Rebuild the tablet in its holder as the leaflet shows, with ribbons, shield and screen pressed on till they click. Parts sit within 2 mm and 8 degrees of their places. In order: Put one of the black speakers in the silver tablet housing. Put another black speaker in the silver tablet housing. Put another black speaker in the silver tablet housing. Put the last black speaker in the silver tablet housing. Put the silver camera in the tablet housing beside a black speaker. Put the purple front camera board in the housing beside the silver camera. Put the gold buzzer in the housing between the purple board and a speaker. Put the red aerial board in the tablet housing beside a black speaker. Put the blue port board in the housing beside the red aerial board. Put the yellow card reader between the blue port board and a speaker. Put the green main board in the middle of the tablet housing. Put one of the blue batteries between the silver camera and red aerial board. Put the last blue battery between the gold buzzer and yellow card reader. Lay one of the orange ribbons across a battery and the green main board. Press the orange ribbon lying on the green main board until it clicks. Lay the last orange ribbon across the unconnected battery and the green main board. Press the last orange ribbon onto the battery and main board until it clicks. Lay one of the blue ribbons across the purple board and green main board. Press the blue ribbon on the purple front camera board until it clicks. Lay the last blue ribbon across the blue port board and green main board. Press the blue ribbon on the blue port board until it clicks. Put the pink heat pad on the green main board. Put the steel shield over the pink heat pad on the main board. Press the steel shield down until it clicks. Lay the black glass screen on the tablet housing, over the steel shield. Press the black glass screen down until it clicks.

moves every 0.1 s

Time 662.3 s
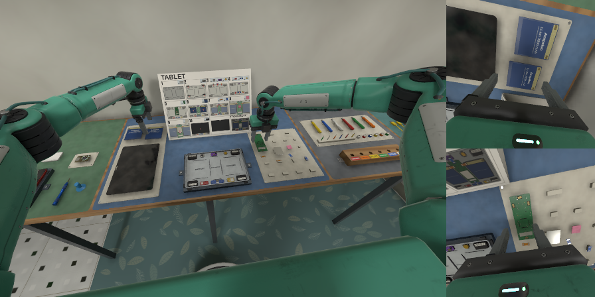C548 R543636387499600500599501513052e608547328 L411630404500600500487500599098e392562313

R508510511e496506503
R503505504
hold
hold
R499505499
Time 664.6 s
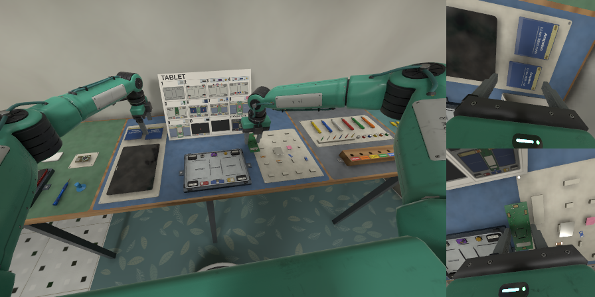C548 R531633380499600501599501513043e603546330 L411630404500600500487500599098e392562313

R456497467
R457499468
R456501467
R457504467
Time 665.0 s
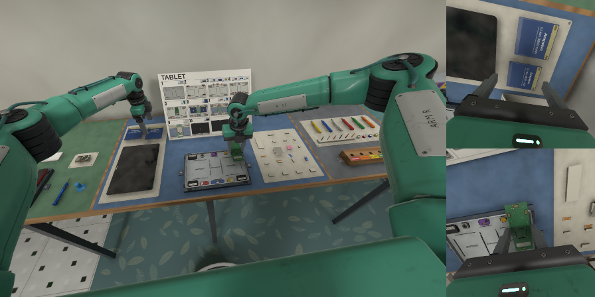C548 R511632366500600501599500513043e592543334 L411630404500600500487500599098e392562313

R458507468
R463509472
R469510477e472501506
R479510484e480501504
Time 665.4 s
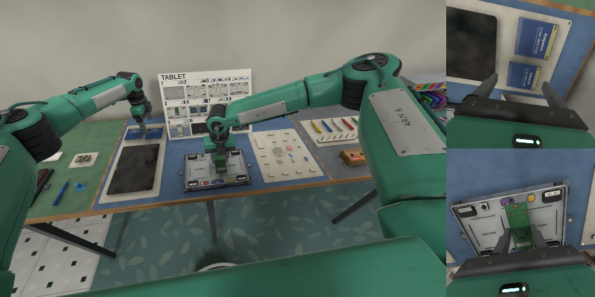C548 R495636354500600501599500513043e579544338 L411630404500600500487500599098e393562313

R488508491e487505503
R496505495
hold
hold
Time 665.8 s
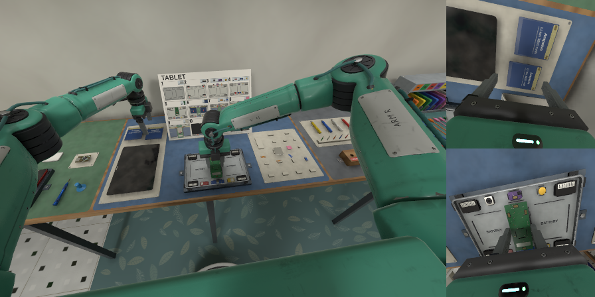C548 R492638352500600500599500513043e576546339 L411630404500600500487500599098e393562313

R500500500
R500501500
R500504500
R501506500
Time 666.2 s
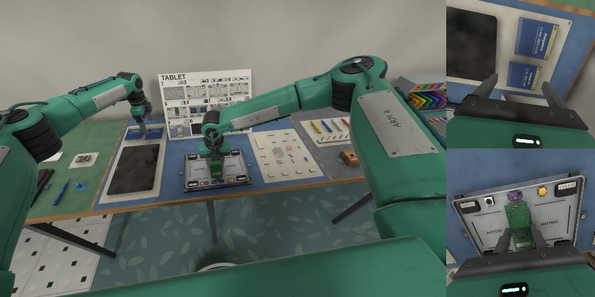C548 R492639352499600500599500513043e576546339 L411630404500600500487500599098e393562313

R501506499
R501505499
hold
R501502499
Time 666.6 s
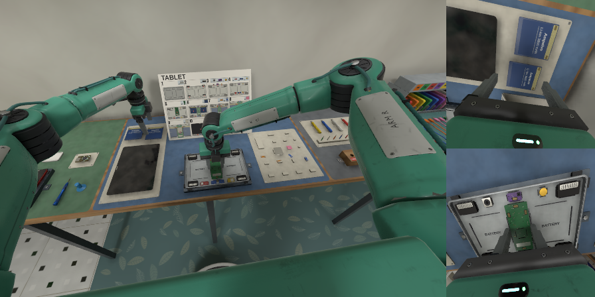C548 R492641352499600500599500513043e576547339 L411630404500600500487500599098e393562313

hold
R500501499500500500503
hold
R500500499
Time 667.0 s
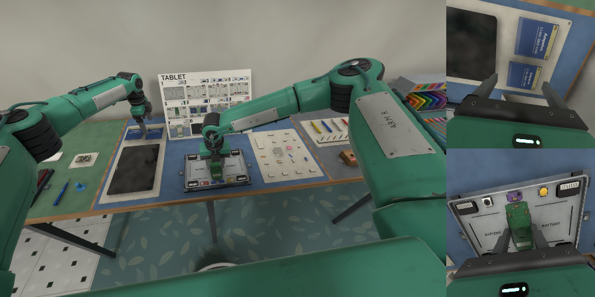C548 R492641352499600500599500513046e576547339 L411630404500600500487500599098e393562313

R501496499
R502490498
R507484492
R513481484
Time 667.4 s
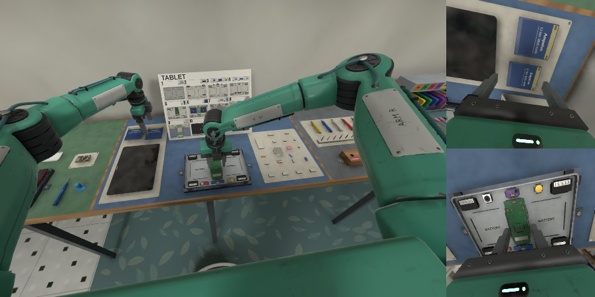C548 R494636350500600500599500513046e578545338 L411630404500600500487500599098e393562313

R521484475
R527490468501501500460
R527499468500501500460e524490492
R522504473500500500460e518495494
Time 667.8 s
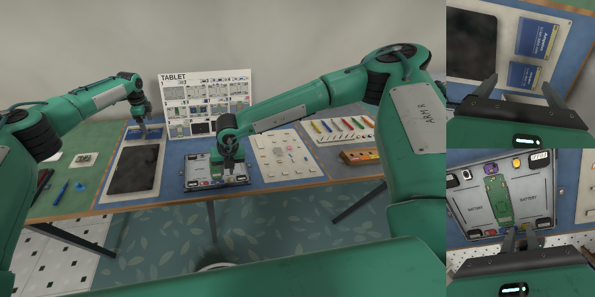C548 R504632338499600501599501512012e588539335 L411630404500600500487500599098e392562313

R515507481500500499477
R509507489
R504506495499500500500
hold
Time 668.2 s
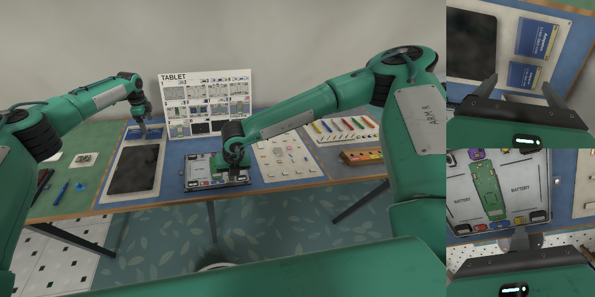C548 R508635334499600501599500512000e592540334 L411630404500600500487500599098e393562313

hold
R500500499
hold
hold
R501501499
hold
R501501499
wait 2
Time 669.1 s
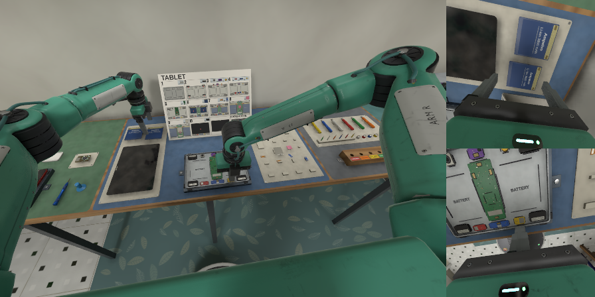C548 R508635333499600501599500512000e592540334 L411630404500600500487500599098e393562313

R505501502500500500518
R510500506500499500500
R519500511500496500500
R527499516500491500500
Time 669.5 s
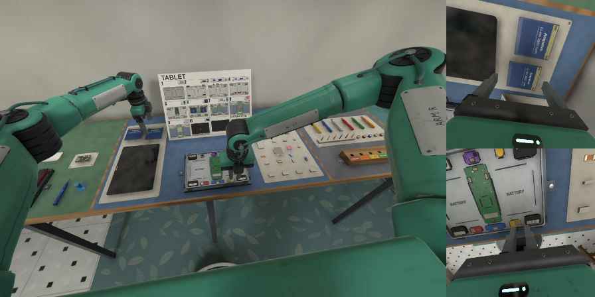C548 R512635336500600501599500515018e596540333 L411630404500600500487500599098e393562313

R535497522500484500500
R540496525500478500500e534497483
R542496525500473500500e535497481
R542495526501469500500e532499481
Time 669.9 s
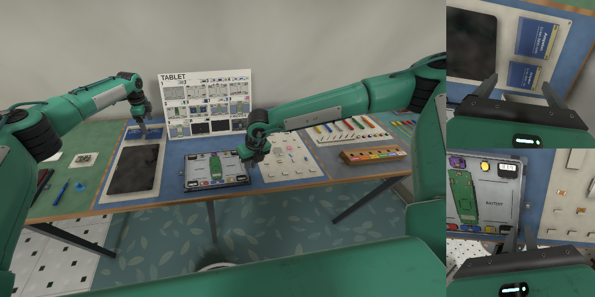C548 R529633347499600500590501544018e611540325 L411630404500600500487500599098e392562313

R543495527501466500500
R542495526500465499500
R540497524500464499500
R539498525500463500500
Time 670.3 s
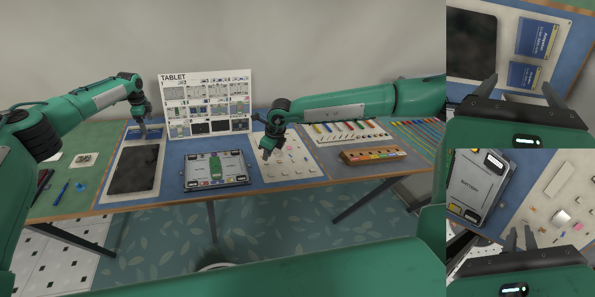C548 R547631358500600500557500582018e623541317 L411630404500600500487500599098e392562313

R538500524500463500500
R536502523501465500500e513503489
R532505520501468500500
R527508517501473499500
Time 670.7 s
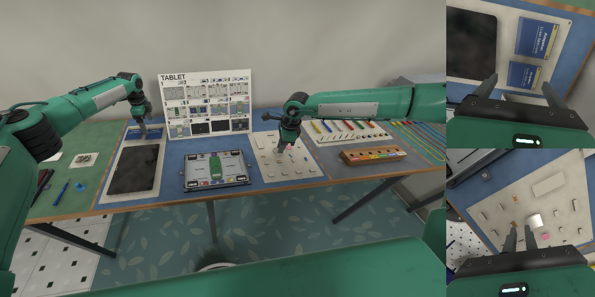C548 R562631368499600501509500600018e630543312 L411630404500600500487500599098e392562313

R519510511500483499500
R511508506500492500500
R505505502
hold
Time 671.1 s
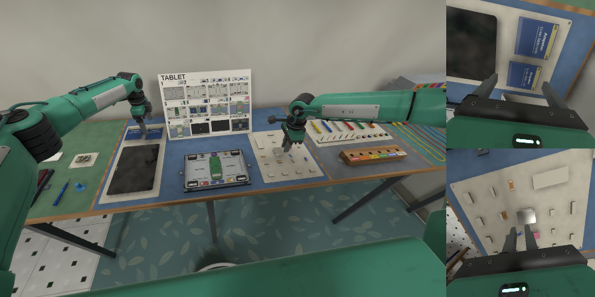C548 R568635371499600500493500600018e631546311 L411630404500600500487500599098e392562313

hold
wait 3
R499500499
R498500499
hold
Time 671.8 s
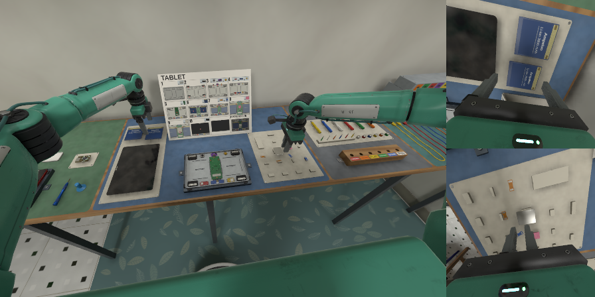C548 R568635372499600501493499600018e631546311 L411630404500600500487500599098e392562313

hold
hold
L503505502
L506511505
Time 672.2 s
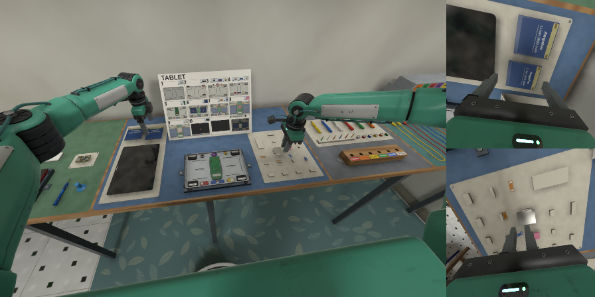C548 R568635372499600501493499600018e631546311 L412631405500600500488500599098e394563314

L507518506
L505522504501501500500
R500500499 L502522502
L501518500
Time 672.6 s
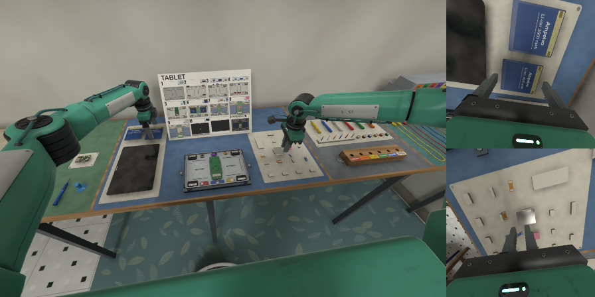C548 R568635372499600501493499600018e631546311 L414640406500600500488500599098e399568315

L500513499
L499507499
hold
hold
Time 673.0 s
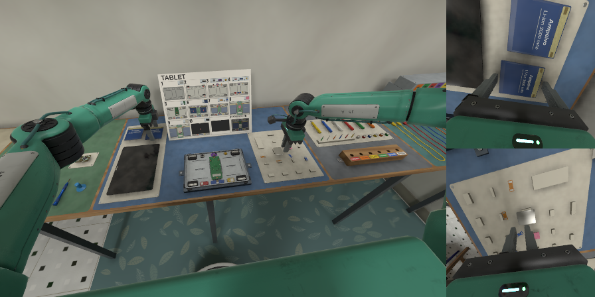C548 R568635372499600501493499600018e631546311 L414643407500600501488499599098e400570315

L500500499500500500490
hold
hold
hold
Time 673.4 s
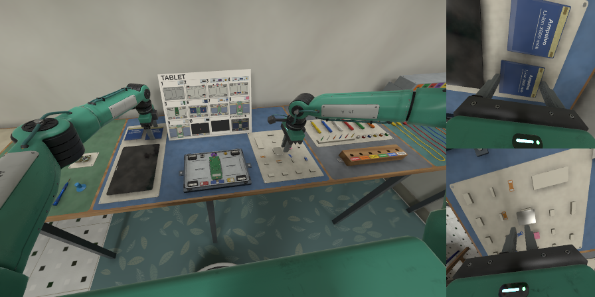C548 R568635372499600501493499600018e631546311 L414642407500600500488500599088e400570316

L500500498
L499497497
L498493494
L497491483
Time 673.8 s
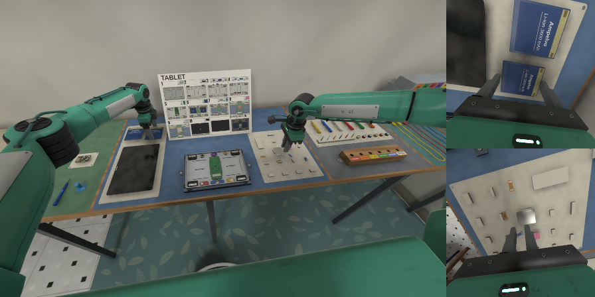C548 R568635371499600500493499600018e631546311 L414641405500600500488500599088e397569315

L497490470e460486481
L499490458e454483476
L505490452
L514490452
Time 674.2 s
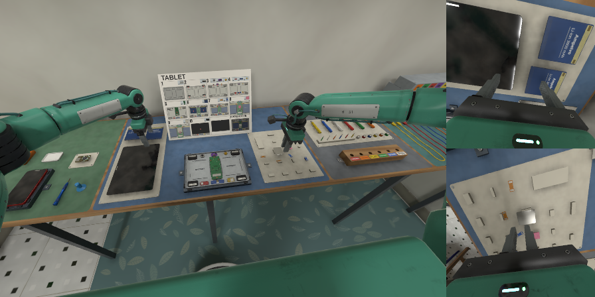C548 R568634372499600501493499600018e631546311 L415636387500600501488499599088e379563305

L522491454
L531492458
L536493463e494491496
Re498497501 L541495468499499500500
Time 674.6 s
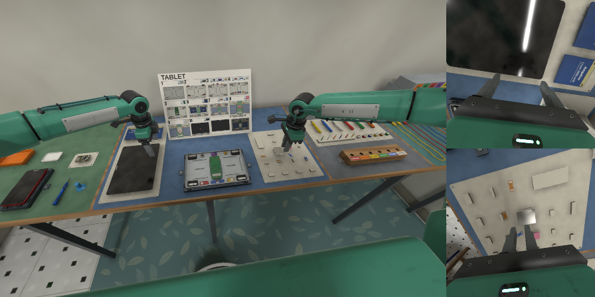C548 R568634372499600501493499600018e631545311 L428632371500600501488499599088e371558299

L543497472
L546499475
L547501477
L548501480500500500500
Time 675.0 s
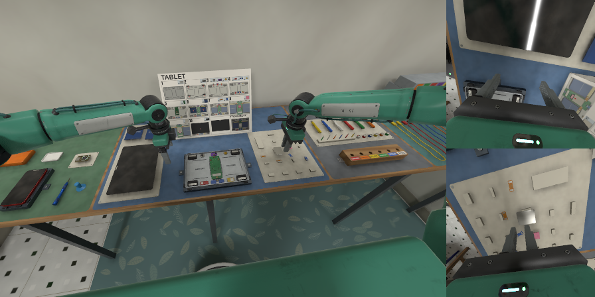C548 R568634372499600501493499600018e630544311 L448632360500600500487500599088e375558302

L549503482
L549505483e529501520
L547506484
L541507486500500500500
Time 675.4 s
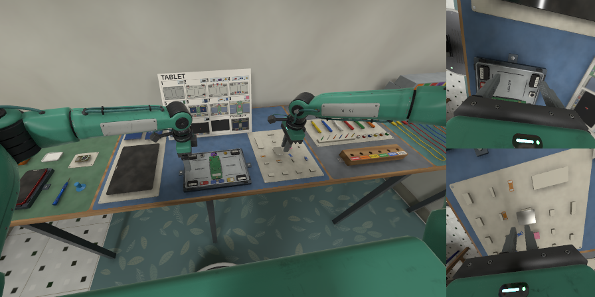C548 R568634372499600501493499600018e630544311 L468633353500600500487500599088e386559310

L533510487
L522509490
L513507492
L505504495
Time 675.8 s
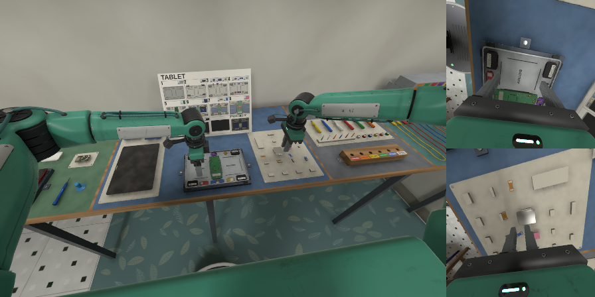C548 R568634372499600501493499600018e630544311 L477637349500600500487500599088e393561314

hold
hold
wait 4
L499501500
hold
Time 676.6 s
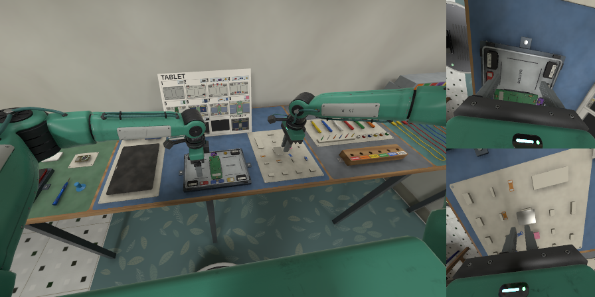C548 R568634372499600501493499600018e630544311 L477637350500600500487500599088e393562314

hold
hold
L495500502500500500510
L490498507
L481496513
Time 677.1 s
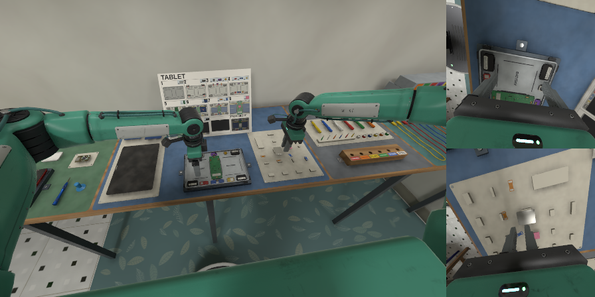C548 R568634372499600501493499600018e630544311 L474636352500600500487500599098e392561313

L472494519e486492493
L463493523
L457492525
L453492525
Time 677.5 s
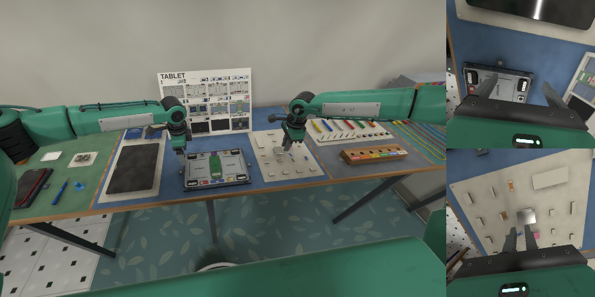C548 R568633372499600501493499600018e630544311 L458632363500600500487500599098e385558309

L451493525
L452493524e485494490
L453494525
L453495526
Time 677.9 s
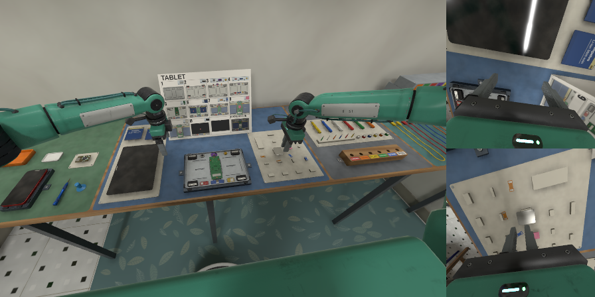C548 R568634372499600501493499600018e630545311 L437630374500600500487500599098e378558305

L454498527
L455500530
L459503532500501500500
L465508537e517506511
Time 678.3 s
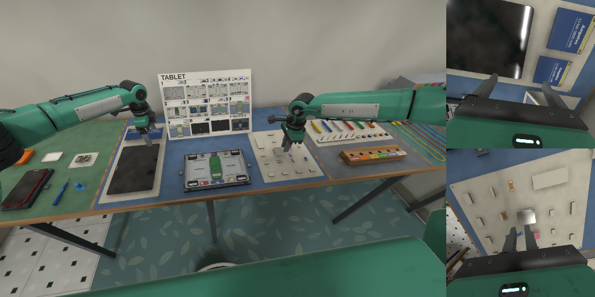C548 R568634372499600501493499600018e631545311 L419630388500600500488500599098e378560304

L473513541501500500500e528510518
L486516539e537513522
L496516534
L502513524
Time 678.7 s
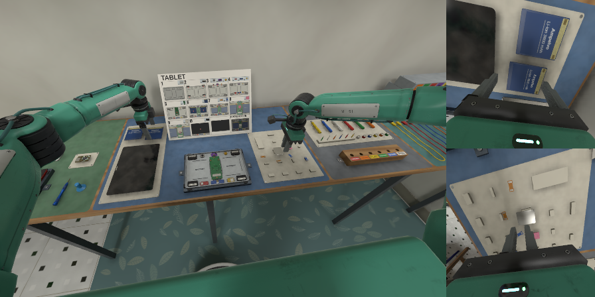C548 R568634372499600501493499600018e630545311 L413637404500600500488500599098e392565313

L504509514
L503505506
hold
hold
hold
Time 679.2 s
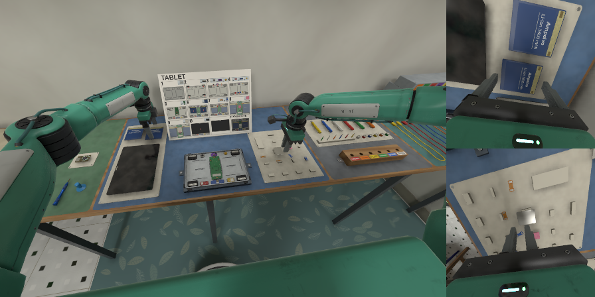C548 R568634372499600501493499600018e630545311 L414639406500600501488499599098e399568315

hold
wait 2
L500500498
hold
L500500499
